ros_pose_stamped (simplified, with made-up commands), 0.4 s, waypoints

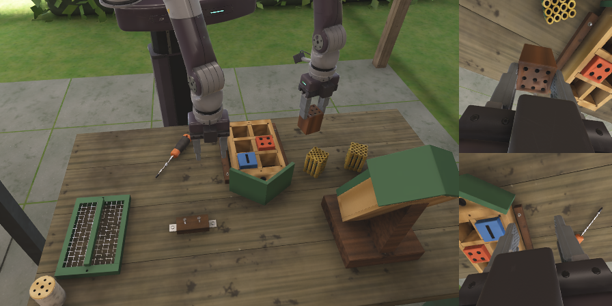R 517 -67 145, 1 1 -100, -20 -98 -1, 55. L 460 261 156, 0 0 -100, 7 -100 0, 50. Base. Camera 1106 -220 763, -66 23 -71, 33 95 0
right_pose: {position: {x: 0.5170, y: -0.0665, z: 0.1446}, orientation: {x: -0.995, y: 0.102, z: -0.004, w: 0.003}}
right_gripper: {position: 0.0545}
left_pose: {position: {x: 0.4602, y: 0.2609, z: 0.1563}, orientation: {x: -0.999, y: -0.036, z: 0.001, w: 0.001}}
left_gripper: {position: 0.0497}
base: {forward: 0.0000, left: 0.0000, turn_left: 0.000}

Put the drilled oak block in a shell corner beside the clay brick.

right_pose: {position: {x: 0.5177, y: -0.0742, z: 0.1447}, orientation: {x: -0.995, y: 0.102, z: -0.004, w: 0.000}}
left_pose: {position: {x: 0.4002, y: 0.1391, z: 0.1548}, orientation: {x: -0.995, y: 0.095, z: 0.004, w: 0.001}}
left_gripper: {position: 0.0437}
